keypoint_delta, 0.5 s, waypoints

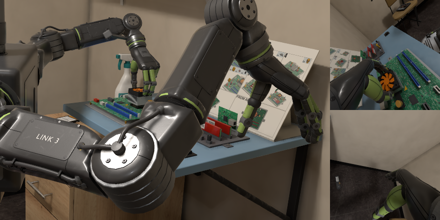R 208 259 789, 0 100 0, 99 0 13, 96, tips 15 -12 123, 21 106 124, 4 106 125, -13 107 122, -28 104 102. L -50 398 1559, -1 100 0, -61 -1 80, 53, tips 15 -12 124, 24 -80 125, 6 -80 125, -10 -42 56, -22 -42 51. Base. Camera 1253, 2 28 96, 100 -7 0

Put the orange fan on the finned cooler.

R500500500500500500500500500 L500510500509501486490500512t502463490i499517497m499517495r500501500l501501500 B500500500
